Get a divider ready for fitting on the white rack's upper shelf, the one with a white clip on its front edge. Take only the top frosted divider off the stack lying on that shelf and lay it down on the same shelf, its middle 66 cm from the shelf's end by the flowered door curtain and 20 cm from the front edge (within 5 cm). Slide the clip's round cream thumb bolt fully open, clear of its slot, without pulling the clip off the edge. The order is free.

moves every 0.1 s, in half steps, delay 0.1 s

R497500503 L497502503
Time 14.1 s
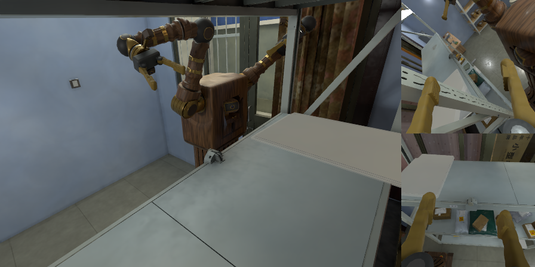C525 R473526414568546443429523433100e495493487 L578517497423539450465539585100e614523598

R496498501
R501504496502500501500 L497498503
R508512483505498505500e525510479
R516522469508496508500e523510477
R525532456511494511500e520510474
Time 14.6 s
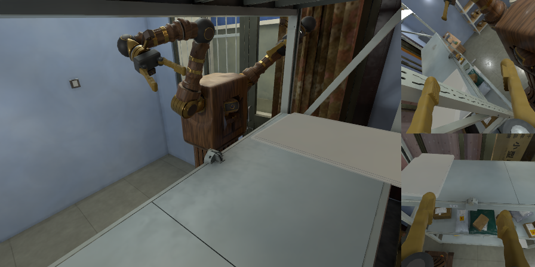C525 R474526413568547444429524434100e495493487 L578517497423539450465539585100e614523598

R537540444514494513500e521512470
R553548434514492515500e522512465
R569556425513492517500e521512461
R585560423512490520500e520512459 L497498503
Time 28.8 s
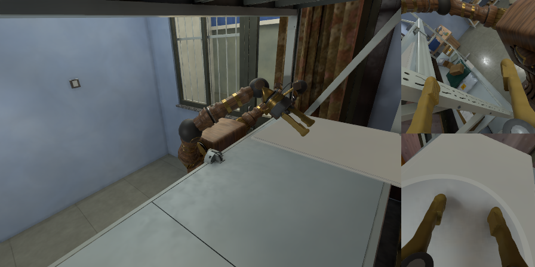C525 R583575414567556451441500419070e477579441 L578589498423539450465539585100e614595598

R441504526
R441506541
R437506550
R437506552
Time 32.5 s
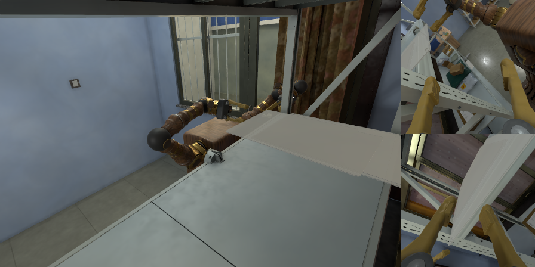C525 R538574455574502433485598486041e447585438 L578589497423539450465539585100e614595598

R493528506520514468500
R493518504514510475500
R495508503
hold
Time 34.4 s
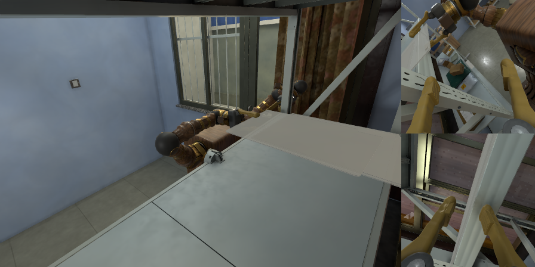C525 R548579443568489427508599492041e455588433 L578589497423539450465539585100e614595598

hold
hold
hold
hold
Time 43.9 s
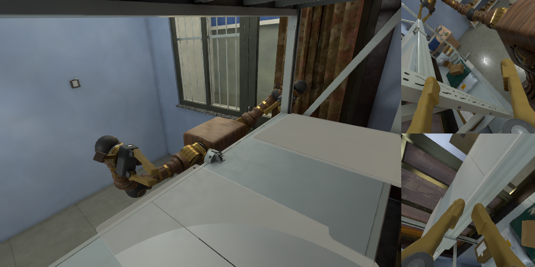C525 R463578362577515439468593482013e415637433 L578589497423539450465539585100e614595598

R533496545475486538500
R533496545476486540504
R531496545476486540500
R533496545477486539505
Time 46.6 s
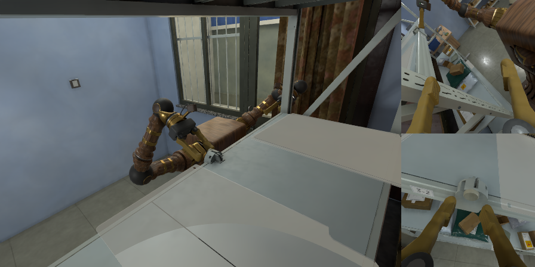C525 R496581391562553442432500427040e425617429 L578589497423539450465539585100e614595598

R507496496
R505496497
R505498497
R507498496
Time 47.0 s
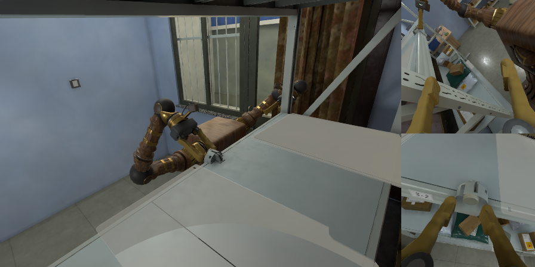C525 R498580390562553442432500427040e426617429 L578589497423539450465539585100e614595598

R507498496
R507498494
R497500503 L497500503
hold
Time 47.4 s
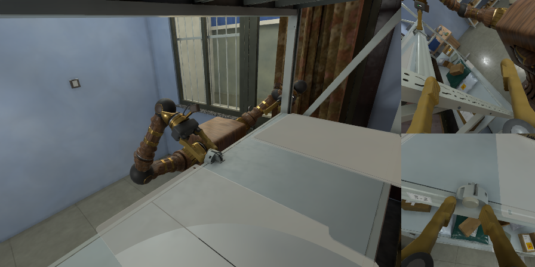C525 R499580389562553442432500427040e426617428 L578589498423539450465539585100e614595598

hold
hold
hold
hold
R499496504500500500480
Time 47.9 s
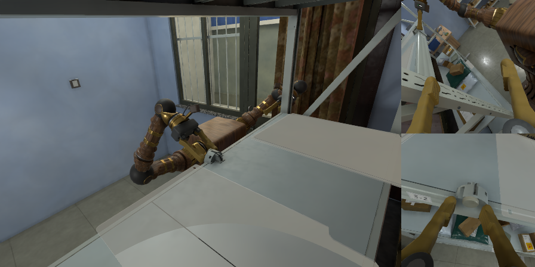C525 R498580389562553442432500427040e426617428 L578589497423539450465539585100e614595598

hold
hold
R499496504
R502496508
R506496513
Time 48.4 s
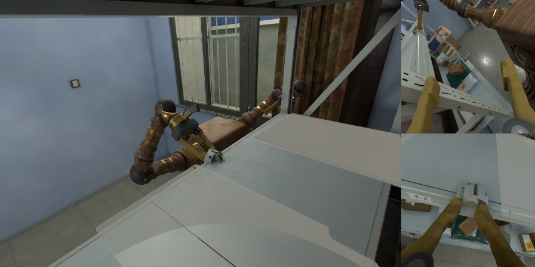C525 R498580389562553442432500427023e426617428 L578589497423539450465539585100e614595598

R509496516
R509496516
R508496514
R508496514
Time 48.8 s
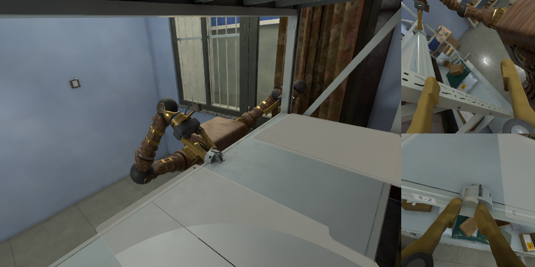C525 R500580391562553442432500427023e426616428 L578589497423539450465539585100e614595598

hold
hold
L499500504
hold
hold
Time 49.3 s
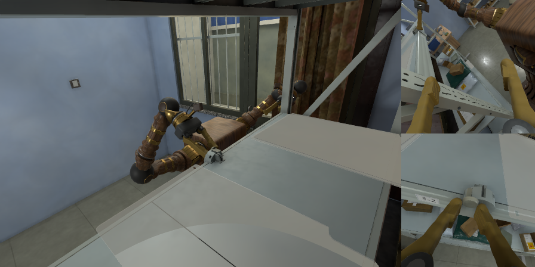C525 R501580392562553442431500427023e427616428 L578589497423539450465539585100e614595598

R499498504500500500500
L499498504
hold
hold
R499500502
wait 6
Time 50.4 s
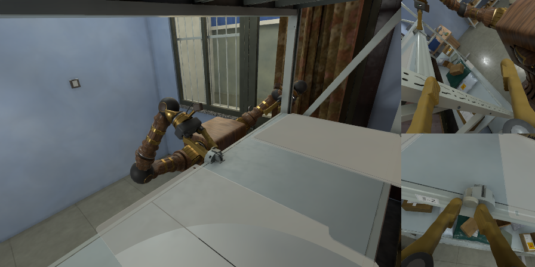C525 R501580392562553442431500427023e426616428 L578589497423539450465539585100e614595598

hold
R499500502500500500515
hold
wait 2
R495498503
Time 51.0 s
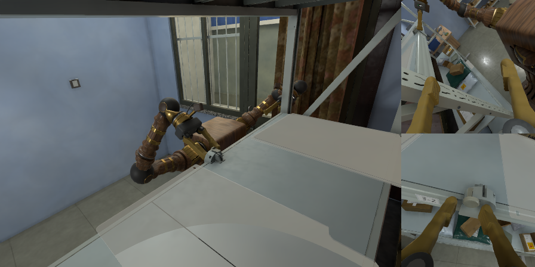C525 R501580392562553442431500427038e426616428 L578589497423539450465539585100e614595598

R488490516500498500500
R475480532500498500530
R464464549
R458450561500500500540
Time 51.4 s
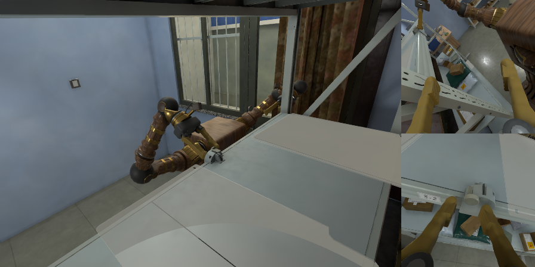C525 R499579394562553442432500427038e426616429 L578589497423539450465539585100e614595598

R458440567500500500540
R460438567500500500533
R470454550
R483474528
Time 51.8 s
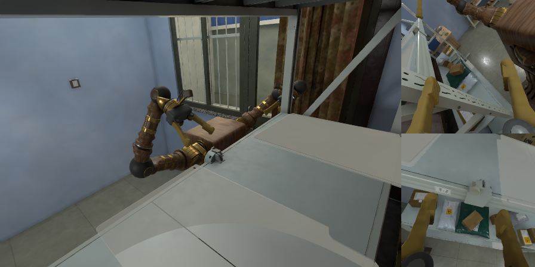C525 R492570404562553442432500427099e426610431 L578589497423539450465539585100e614595598

R492492510501500502500
hold
hold
hold
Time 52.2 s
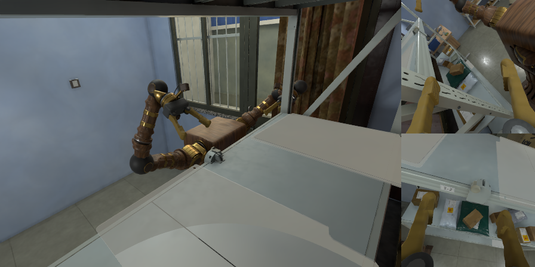C525 R491567407562553442432500427099e427607432 L578589497423539450465539585100e614595598

hold
hold
hold
hold
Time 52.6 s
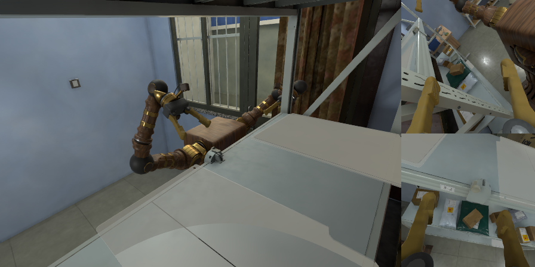C525 R490567407562553442432500427099e427607432 L578589497423539450465539585100e614595598

hold
hold
hold
hold
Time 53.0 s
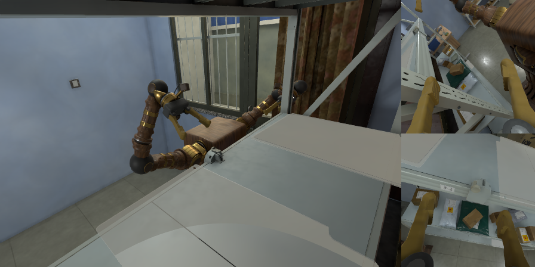C525 R490567407562553442432500427099e427607432 L578589497423539450465539585100e614595598

done
